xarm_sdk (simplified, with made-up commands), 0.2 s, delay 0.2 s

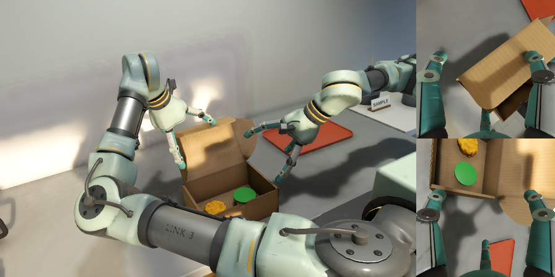R 469 24 121, 45 44 -77, 88 -36 31, 142, tips 0 -83 146, 71 41 146, -71 41 146. L 582 222 181, 24 -38 -89, -14 -92 36, 142, tips 0 84 146, 71 -41 147, -71 -41 146. Base. Camera -84 423 554, 81 -32 -48, -42 -90 -10
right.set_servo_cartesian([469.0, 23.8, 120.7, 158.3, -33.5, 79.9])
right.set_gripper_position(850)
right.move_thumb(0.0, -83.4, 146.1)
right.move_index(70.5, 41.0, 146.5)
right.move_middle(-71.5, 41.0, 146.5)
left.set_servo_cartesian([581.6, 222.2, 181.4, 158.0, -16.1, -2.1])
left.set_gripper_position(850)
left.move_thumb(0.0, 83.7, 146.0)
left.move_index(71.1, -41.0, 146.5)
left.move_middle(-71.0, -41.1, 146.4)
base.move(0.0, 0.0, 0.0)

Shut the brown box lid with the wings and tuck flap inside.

right.set_servo_cartesian([497.6, -58.6, 97.5, 165.0, -24.5, 77.8])
right.move_thumb(0.0, -82.3, 146.1)
right.move_index(70.6, 41.0, 146.4)
right.move_middle(-71.4, 40.9, 146.5)
left.set_servo_cartesian([580.6, 220.7, 178.6, 158.8, -16.1, -2.6])
left.set_gripper_position(803)
left.move_thumb(0.0, 75.3, 148.0)
left.move_middle(-70.3, -39.8, 146.9)
base.move(0.0, 0.1, 0.0)
